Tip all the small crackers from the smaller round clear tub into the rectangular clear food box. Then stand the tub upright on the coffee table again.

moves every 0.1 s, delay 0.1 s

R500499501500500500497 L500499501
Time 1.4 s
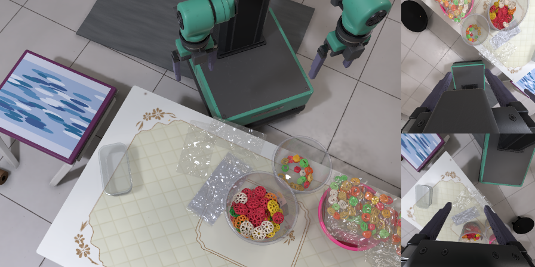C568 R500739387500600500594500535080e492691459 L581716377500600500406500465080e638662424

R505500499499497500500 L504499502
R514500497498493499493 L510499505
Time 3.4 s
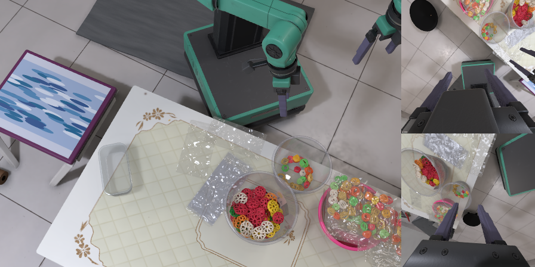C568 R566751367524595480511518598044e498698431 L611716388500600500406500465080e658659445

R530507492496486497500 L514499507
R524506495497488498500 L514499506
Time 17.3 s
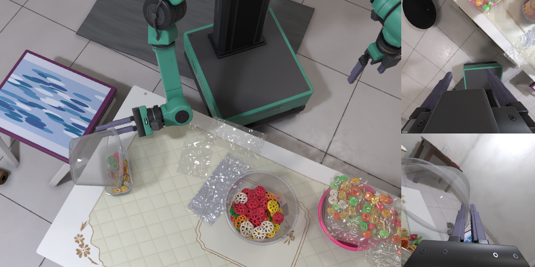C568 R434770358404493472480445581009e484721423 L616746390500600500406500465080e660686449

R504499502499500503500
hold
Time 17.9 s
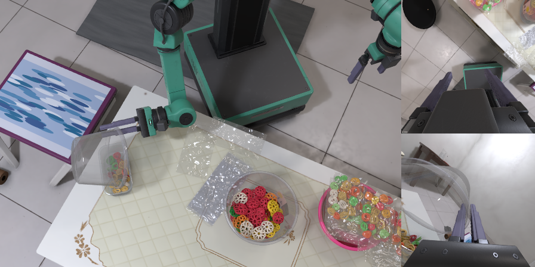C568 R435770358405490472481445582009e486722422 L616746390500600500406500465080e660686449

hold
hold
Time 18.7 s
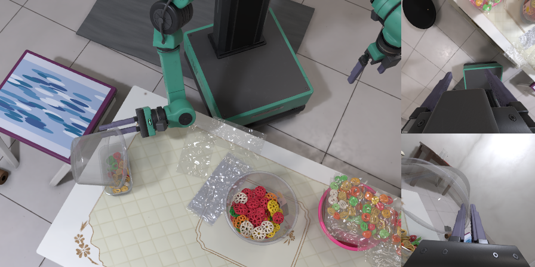C568 R433770358404494472479445581009e483721424 L616746390500600500406500465080e660686449

R486499501503500489500
R483500502503500487500
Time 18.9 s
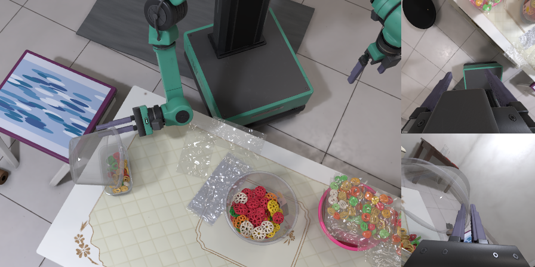C568 R431770358404500472476445580009e478718426 L616746390500600500406500465080e660686449

R481500502503501486500
R480501502504501484500
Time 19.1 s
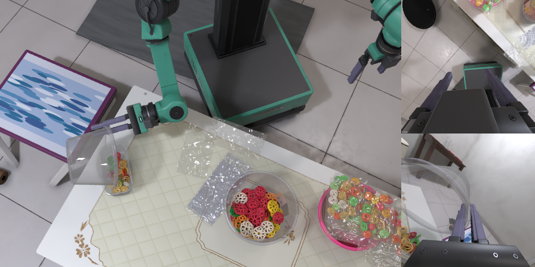C568 R427771359405511472471446579009e473715429 L616746390500600500406500465080e660686449

R479502502505501482500
R479504501504500482500
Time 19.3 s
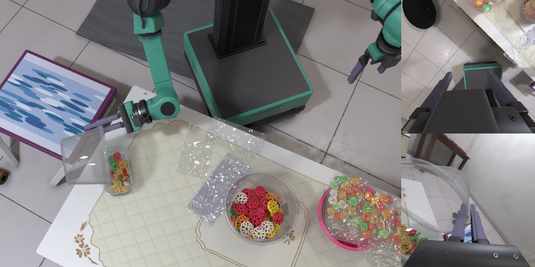C568 R421772359408528474463448577009e467710431 L616746390500600500406500465080e660686449

R481504500504500483500
R486503500504501483500
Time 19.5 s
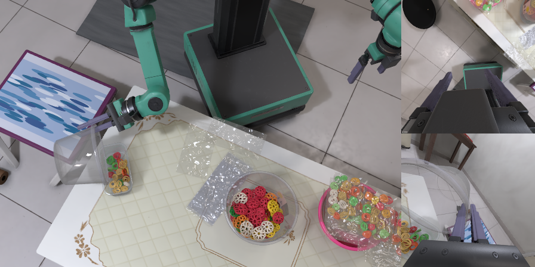C568 R417773359412541475456451575009e463706433 L616746390500600500406500465080e660686449

R494502501504501482500
R506499502504501482500
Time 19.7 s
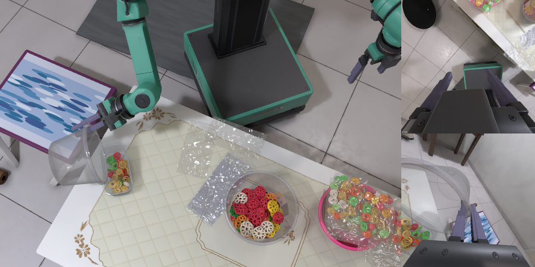C568 R415774359419553477450456574009e460702434 L616746390500600500406500465080e660686449

R518495503504501483500
R529492503504501483500
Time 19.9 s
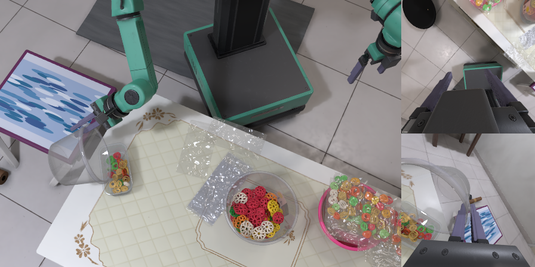C568 R419773359426564479445460573009e458699436 L616746390500600500406500465080e660686449

R535490504504501482500
R541489505504502482500e500499508
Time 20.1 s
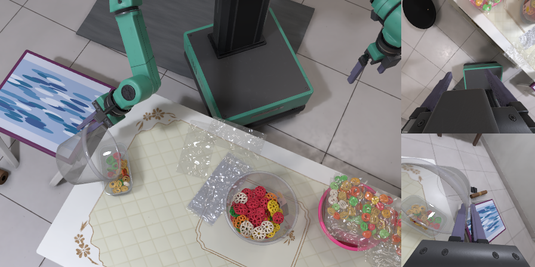C568 R424772359433572481441465572009e457697438 L616746390500600500406500465080e660686449

R545488505504502482500e502503505
R550488505504501482500e502504502
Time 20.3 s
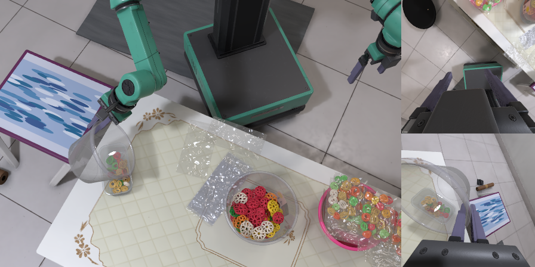C568 R436769360447583484436473572009e458698440 L616746390500600500406500465080e660686449

R554487505505501483500e503505499
R556487504504501483500
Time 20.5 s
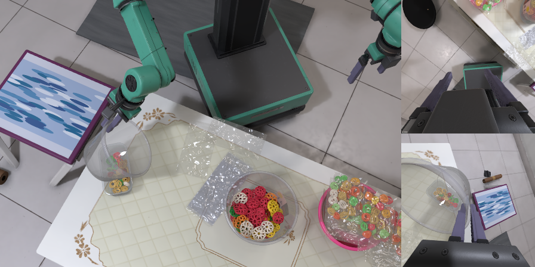C568 R445767361455588486434478571009e458699440 L616746390500600500406500465080e660686449

R557487503504502483500
R557488504504502484500
